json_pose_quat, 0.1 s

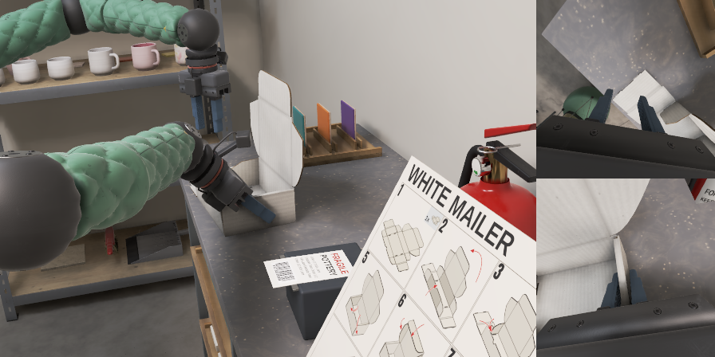R 785 -140 829, 69 10 -72, 14 -99 0, 16. L 731 204 906, 0 -1 -100, 64 -77 1, 44. Base. Camera 601 -1273 1331, 16 92 -36, 98 -19 -7
{"right": {"position": [0.785, -0.140, 0.829], "rotation": [0.028, -0.925, -0.066, -0.373], "gripper": 0.016}, "left": {"position": [0.731, 0.204, 0.906], "rotation": [0.004, 0.940, 0.342, 0.000], "gripper": 0.044}, "base": [0.000, 0.000, 0.000]}

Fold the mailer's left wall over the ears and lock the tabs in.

{"right": {"position": [0.785, -0.141, 0.824], "rotation": [0.029, -0.922, -0.064, -0.380]}, "left": {"position": [0.729, 0.218, 0.891], "rotation": [0.005, 0.964, 0.265, 0.000]}}
